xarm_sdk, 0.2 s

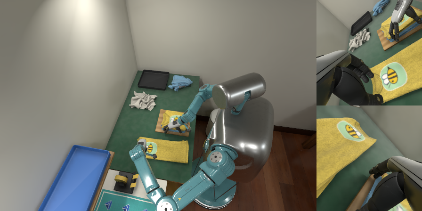R 399 -23 35, 0 0 -100, 93 36 0, 96, tips 15 -12 123, 22 106 124, 4 107 125. L 489 238 158, 0 0 -100, -50 87 0, 39, tips 15 -20 124, 21 -74 125, 4 -74 126. Base. Camera 164 594 1195, 30 -54 -78, -90 -43 -5
right.set_servo_cartesian([399.2, -23.5, 34.7, 179.8, 0.0, 111.0])
right.set_gripper_position(850)
right.move_thumb(15.2, -11.9, 123.1)
right.move_index(21.5, 105.6, 124.3)
right.move_middle(3.9, 106.6, 125.4)
left.set_servo_cartesian([489.2, 237.8, 158.1, 179.8, -0.1, -150.0])
left.set_gripper_position(348)
left.move_thumb(15.1, -19.7, 124.4)
left.move_index(21.0, -73.9, 125.3)
left.move_middle(4.0, -74.0, 125.7)
base.move(0.0, 0.0, 0.0)

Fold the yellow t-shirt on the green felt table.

right.set_servo_cartesian([400.3, -29.2, 34.7, 179.8, 0.0, 111.0])
right.move_thumb(15.2, -11.9, 123.7)
right.move_index(21.4, 104.9, 124.2)
right.move_middle(3.7, 106.3, 125.4)
left.set_servo_cartesian([489.4, 237.8, 158.1, 179.8, -0.1, -150.0])
left.move_thumb(15.3, -20.1, 124.4)
left.move_index(20.9, -73.7, 125.2)
left.move_middle(4.1, -74.1, 125.6)
